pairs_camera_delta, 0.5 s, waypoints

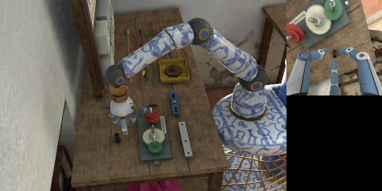R -68 117 1255, 9 73 67, -83 43 -36, 37, tips 0 -27 147, 23 13 146, -23 13 146. Base. Camera 1037, -8 -74 -67

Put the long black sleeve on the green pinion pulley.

position x=-42 y=+26 z=+51 rotation rx=+0.1 ry=-0.3 rz=+0.4 grip=-3 thumb thumb_x=+0 thumb_y=+2 thumb_z=+1 index index_x=-1 index_y=-1 index_z=+1 middle middle_x=+1 middle_y=-1 middle_z=+1 | base forward=+0 left=+0 turn_left=+0.0
